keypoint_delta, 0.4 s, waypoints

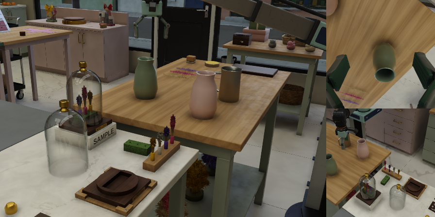R -39 208 1300, 0 100 0, -100 0 -10, 96. Base. Camera 490, 1 35 94, 100 -3 0

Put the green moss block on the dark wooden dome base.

R499501498500500500500500500 B582501500
